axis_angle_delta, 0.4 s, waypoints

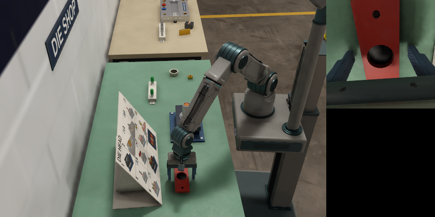R 412 422 21, 1 0 -100, 99 10 1, 88. Base. Camera 365 1414 1155, 9 -78 -62, -100 -9 -3

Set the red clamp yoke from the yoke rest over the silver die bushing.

position: 0.0 -0.1 0.1; gripper: 1.7
